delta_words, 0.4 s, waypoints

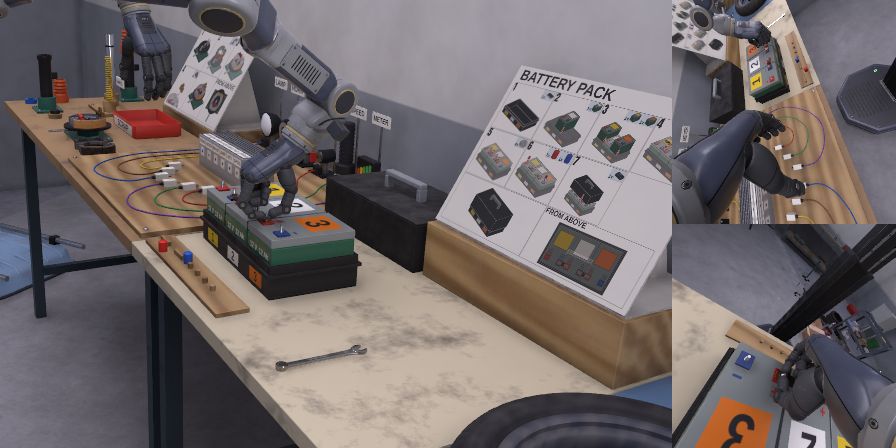R -94 431 1255, 0 100 0, -93 0 -38, 0, tips 18 35 105, 19 56 108, 6 43 71, -10 40 63, -21 39 57. L -394 283 1646, -19 97 18, -69 -26 67, 85, tips 15 3 124, 21 -97 125, 4 -97 125, -12 -98 122, -27 -94 107. Base. Camera 534, 2 32 95, 100 -6 0

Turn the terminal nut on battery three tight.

R right 1 cw 34t500505498i501493496m500500496r500500496l500500497 L right 0 open 1t500500499i500500500m500500500r500500500l499497499 B500500500
